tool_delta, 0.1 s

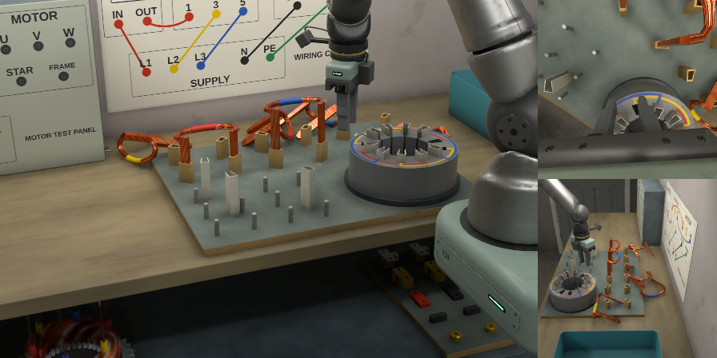R 133 596 1540, 0 100 0, 40 0 92, 31. Base. Camera 1532, -1 42 91, 100 2 0

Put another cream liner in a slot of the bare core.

R540468501500500489500
